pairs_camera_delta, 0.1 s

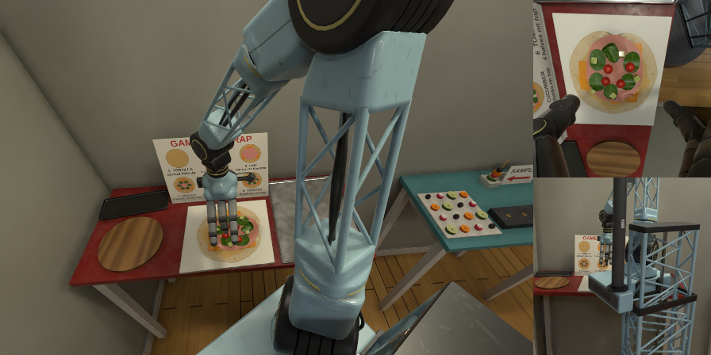R -134 106 814, 0 70 71, 9 71 -70, 123, tips 0 -74 176, 30 125 156, 0 72 179, -30 124 157. Base. Camera 838, 0 -71 -71

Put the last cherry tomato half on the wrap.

position x=+0 y=+0 z=+0 grip=+18 thumb thumb_x=+0 thumb_y=-10 thumb_z=+0 index index_x=+0 index_y=+0 index_z=-1 middle middle_x=+0 middle_y=+11 middle_z=+0 ring ring_x=+0 ring_y=+0 ring_z=+0 | base forward=+0 left=+0 turn_left=+0.0
